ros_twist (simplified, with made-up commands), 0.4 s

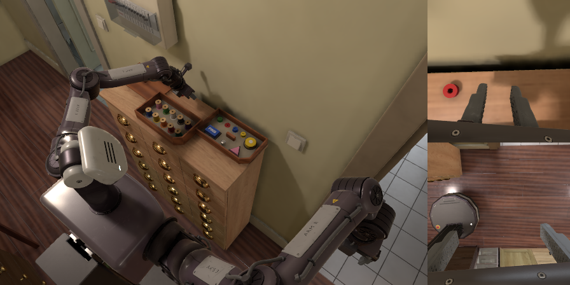R 348 -529 279, 0 0 -100, 0 -100 0, 110. L 699 289 56, 46 -9 -89, -19 -98 0, 31. Base. Camera -11 -400 1087, 44 35 -83, 59 -80 -2

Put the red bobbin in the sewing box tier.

right_twist: {linear: {x: 0.000, y: 0.002, z: 0.001}, angular: {x: 0.00, y: 0.00, z: 0.00}}
right_gripper: {position: 0.110}
left_twist: {linear: {x: 0.022, y: 0.161, z: -0.042}, angular: {x: -0.01, y: -0.03, z: 0.24}}
left_gripper: {position: 0.031}
cmd_vel: {linear: {x: 0.000, y: 0.000}, angular: {z: 0.000}}
